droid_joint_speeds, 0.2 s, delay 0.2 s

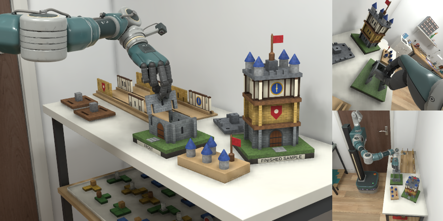R joints 80 58 -84 91 41 -113 114, 551 -436 120, 0 -21 -98, -1 -98 21, 3, tips 15 35 124, 24 53 125, 6 54 125, -10 42 56, -22 42 51. Torso joints 614. Base. Camera -111 -1461 438, 53 80 -28, 83 -56 -4

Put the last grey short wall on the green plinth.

[-0.05, 0.00, 0.00, -0.01, -0.02, 0.04, 0.03, 1.00, 0.000, 0.000, 0.000, 0.000, 0.000, 0.000, 0.000, 0.000, 0.000, 0.000, 0.000, 0.000, 0.000, 0.000, 0.000, 0.000, 0.000, 0.000, 0.00]
